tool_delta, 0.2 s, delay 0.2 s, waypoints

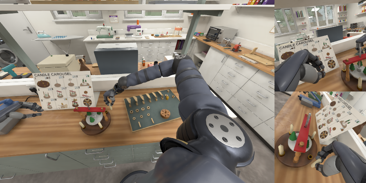R -193 515 422, -8 99 -15, -93 -2 37, 6, tips 15 35 124, 23 58 125, 6 56 125, -10 43 56, -22 41 52. L -534 425 292, 53 78 34, 0 40 -92, 5, tips 15 -37 125, 21 -57 126, 4 -57 126, -12 -57 122, -28 -60 109. Base. Head -41 43. Camera 637, 0 68 73, 100 0 0

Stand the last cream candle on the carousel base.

R521539519498500502494t500508498i499496498m500497498r500500500l500501499 L500500500500500500499t500501501i500500500m500500500r500500500l500501500 B500500499 E500500
